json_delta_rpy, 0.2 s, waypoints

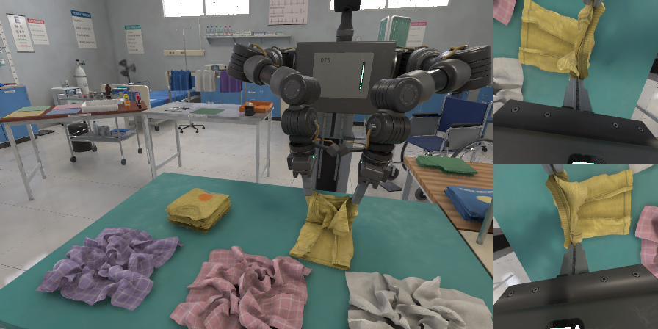R 577 -68 912, -10 18 -98, 99 -7 -11, 2. L 583 62 909, -10 -19 -98, -99 9 8, 2. Base. Camera 1306 -47 1277, -89 -25 -37, -27 96 0

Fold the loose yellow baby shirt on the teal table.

{"right": {"position": {"x": -20.8, "y": 1.9, "z": 12.3}, "rotation": {"roll": -0.2, "pitch": -0.5, "yaw": 0.1}, "grip": 0.00}, "left": {"position": {"x": -20.0, "y": 1.6, "z": 11.2}, "rotation": {"roll": 0.5, "pitch": -0.3, "yaw": -0.1}, "grip": 0.00}}
